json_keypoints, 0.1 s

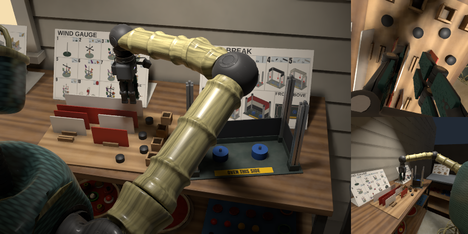R 710 127 185, 0 -1 -100, -95 -31 1, 26. Base. Camera -322 -611 1040, 70 38 -61, 45 -89 -3
{"arm": {"points": [710.0, 127.7, 305.3, 731.4, 133.7, 185.2, 687.7, 119.6, 185.4]}, "base": [0.0, 0.0, 0.000]}

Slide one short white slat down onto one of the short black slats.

{"arm": {"points": [698.1, 162.1, 274.1, 719.8, 168.6, 154.0, 675.6, 155.6, 154.1]}, "base": [0.1, 0.0, 0.000]}
